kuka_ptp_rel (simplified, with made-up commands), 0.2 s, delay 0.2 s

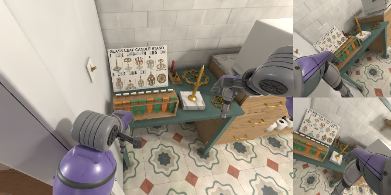R joints 67 55 -51 127 47 -90 58, 447 -188 1085, 0 0 -100, 100 0 0, 96, tips 15 -12 123, 24 105 124, 6 106 125, -10 39 68. L joints 9 0 -16 144 -11 -104 9, 336 116 989, 0 0 -100, -100 0 0, 96, tips 15 12 123, 21 -106 124, 4 -106 125, -13 -107 122. Torso joints 519. Base. Camera 108 12 1417, 70 10 -71, 14 -99 0

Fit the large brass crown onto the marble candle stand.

R: PTP_REL {A1 -0.05, A2 0.11, A3 0.04, A4 0.06, A5 0.04, A6 0.06, A7 0.00}
L: PTP_REL {A1 -0.02, A2 -0.02, A3 -0.11, A4 0.04, A5 -0.11, A6 -0.02, A7 0.02}
SET_base({forward 2.4, left -7.9, turn_left 0.56})
